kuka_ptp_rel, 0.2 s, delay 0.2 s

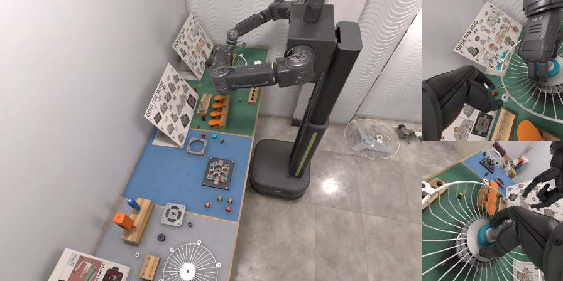R joints 42 60 -66 95 98 -51 -60, 452 -236 130, -1 0 -100, 22 98 0, 56, tips 12 5 105, 20 73 105, 5 74 105, -9 34 55, -18 34 49. L joints 76 7 -99 85 45 -54 57, 518 -124 201, 1 0 -100, -80 59 -1, 15, tips 13 -20 104, 13 -59 105, 5 -37 63, -8 -34 55, -17 -33 50. Torso joints 862. Base. Camera 158 982 1127, 22 -53 -82, -96 -25 -9

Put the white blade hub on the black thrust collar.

R: PTP_REL {A1 2.19, A2 1.86, A3 1.48, A4 3.25, A5 0.53, A6 -2.72, A7 3.04}
R: GRIP(56.1)
R: SET_little({little_x -0.5, little_y -1.1, little_z 0.7})
L: PTP_REL {A1 0.01, A2 0.02, A3 0.01, A4 0.05, A5 0.00, A6 -0.02, A7 0.01}
L: GRIP(14.6)
